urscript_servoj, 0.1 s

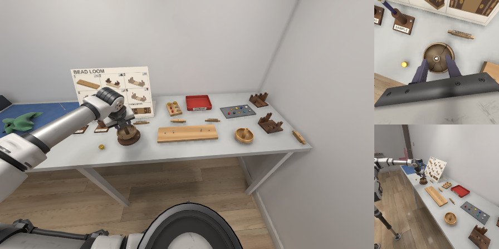R joints -96 107 87 113 97 71 -60, 673 334 98, 37 28 -89, 62 -79 1, 42. Torso joints 544. Camera 252 4 520, 72 4 -69, 5 -100 0
servoj([-1.6795, 1.8590, 1.5132, 1.9802, 1.6892, 1.2430, -1.0476])
rq_move(157)
set_torso([0.544])

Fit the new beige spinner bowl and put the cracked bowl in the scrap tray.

servoj([-1.6579, 1.8353, 1.5525, 1.9602, 1.7271, 1.2211, -1.0505])
